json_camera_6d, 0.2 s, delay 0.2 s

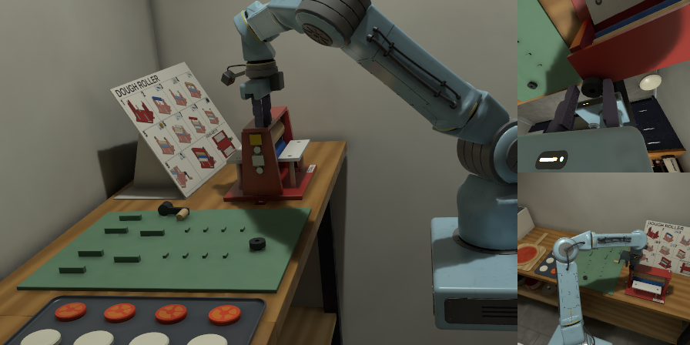R 16 -120 1397, 10 95 29, 37 -31 87, 37. Base. Camera 469, -11 -95 -29
{"arm": {"position": [0.016, -0.120, 1.397], "rotation": [-0.922, -0.017, 0.388, 0.374, -0.308, 0.875], "gripper": 0.037}, "base": [0.000, 0.000, 0.000]}

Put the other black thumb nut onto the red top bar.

{"arm": {"position": [0.009, -0.134, 1.362], "rotation": [-0.960, 0.018, 0.278, 0.259, -0.308, 0.916], "gripper": 0.040}, "base": [0.000, 0.000, 0.000]}
